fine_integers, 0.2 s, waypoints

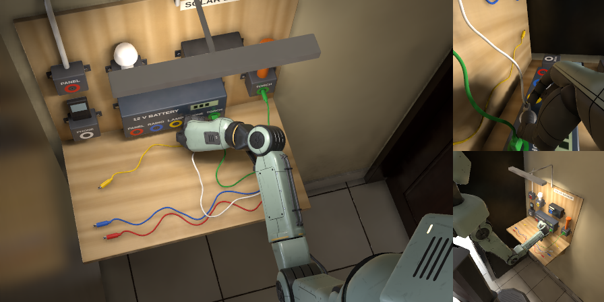R 696 -170 1000, 69 -31 -65, 40 91 -1, 4, tips 23 39 128, 24 70 130, 8 54 75, -14 52 68. Base. Camera 134 317 2405, 29 -32 -90, -64 -76 7
69589,-17040,100022,4710,22447,-2241,392,2255,3924,12813,2425,7027,13007,782,5425,7532,-1360,5159,6759,0,0,0

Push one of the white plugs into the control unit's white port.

70126,-17362,99942,4386,22301,-2120,0,2555,6624,11313,2925,4627,11407,781,5344,7718,-1360,5159,6859,11,0,4
